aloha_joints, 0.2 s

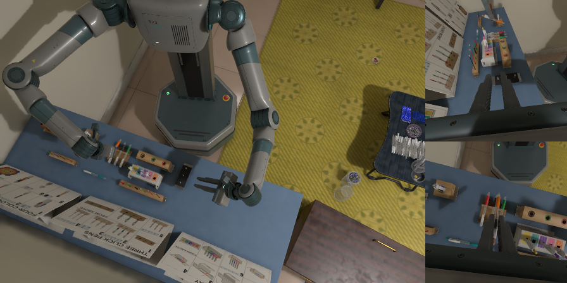R joints 92 42 -109 98 -77 80 -118, 550 -247 141, -28 3 -96, 15 99 -2, 9. L joints 49 25 -25 66 93 -102 100, 666 161 176, -21 -79 -57, -97 26 0, 20. Torso joints 762. Base. Camera 958 301 1552, -33 -7 -94, -11 99 -4
[0.858, 0.438, -0.444, 1.145, 1.630, -1.786, 1.750, 0.16, 1.598, 0.727, -1.899, 1.707, -1.348, 1.402, -2.064, 0.07, 0.762, 0.000, 0.000, 0.000]

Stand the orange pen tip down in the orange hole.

[0.857, 0.437, -0.444, 1.143, 1.628, -1.784, 1.747, 0.16, 1.703, 0.658, -1.916, 2.001, -1.663, 1.289, -1.601, 0.00, 0.763, 0.000, 0.000, 0.000]
